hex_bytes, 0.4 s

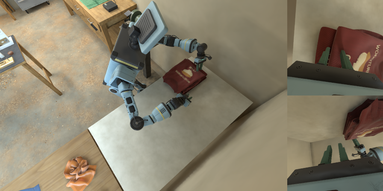R 299 1057 547, 66 53 53, -63 2 78, 22. L 455 1118 877, 5 92 -39, -82 -18 -54, 34. Base. Camera 1215, -6 88 48, 100 7 0

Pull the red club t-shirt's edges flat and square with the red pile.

800800800800800800CD07D87FC871800800800B01800800800
